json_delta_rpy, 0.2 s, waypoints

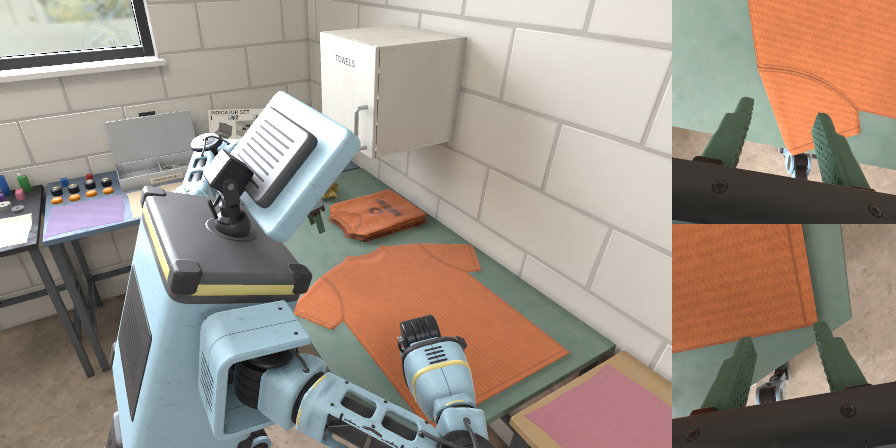R 414 -262 96, 20 0 -98, 0 -100 0, 50. L 417 299 247, 25 0 -97, 0 -100 0, 50. Base. Camera -73 -733 950, 41 75 -52, 88 -48 -1

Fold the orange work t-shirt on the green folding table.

{"right": {"position": {"x": -0.1, "y": -0.4, "z": -11.1}, "grip": 0.44}, "left": {"position": {"x": -21.5, "y": -16.3, "z": -40.7}, "rotation": {"roll": 0.0, "pitch": 2.0, "yaw": 0.0}, "grip": 0.43}, "base": {"forward": 0.0, "left": 0.1, "turn_left": 0.0}}
